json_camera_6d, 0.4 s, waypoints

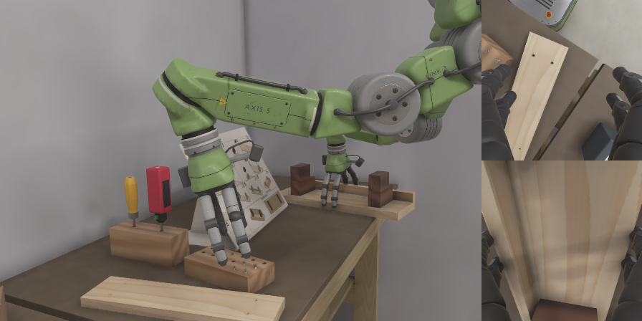R 332 113 1506, 15 94 32, -61 34 -72, 126, tips 18 -81 141, 18 82 142, -18 82 142, -18 -81 141. L -14 125 740, 30 94 17, 3 17 -98, 120, tips 19 68 147, 18 -68 147, -18 -68 147, -18 68 147. Base. Camera 420, -4 -98 -17
{"right": {"position": [0.332, 0.113, 1.506], "rotation": [0.781, 0.085, -0.619, -0.606, 0.344, -0.717], "gripper": 0.126, "thumb": [0.018, -0.081, 0.141], "index": [0.018, 0.082, 0.142], "middle": [-0.018, 0.082, 0.142], "ring": [-0.018, -0.081, 0.141]}, "left": {"position": [-0.014, 0.125, 0.740], "rotation": [0.955, -0.296, -0.020, 0.033, 0.172, -0.985], "gripper": 0.120, "thumb": [0.019, 0.068, 0.147], "index": [0.018, -0.068, 0.147], "middle": [-0.018, -0.068, 0.147], "ring": [-0.018, 0.068, 0.147]}, "base": [0.000, 0.000, 0.000]}

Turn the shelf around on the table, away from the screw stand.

{"right": {"position": [0.353, 0.105, 1.561], "rotation": [0.904, 0.042, -0.425, -0.411, 0.357, -0.839], "gripper": 0.126, "thumb": [0.018, -0.017, 0.144], "index": [0.018, -0.023, 0.121], "middle": [-0.018, -0.023, 0.121], "ring": [-0.017, 0.016, 0.127]}, "left": {"position": [-0.014, 0.125, 0.741], "rotation": [0.958, -0.288, -0.018, 0.033, 0.171, -0.985], "gripper": 0.120, "thumb": [0.019, 0.068, 0.147], "index": [0.018, -0.068, 0.147], "middle": [-0.018, -0.068, 0.147], "ring": [-0.018, 0.068, 0.147]}, "base": [0.000, 0.000, 0.000]}
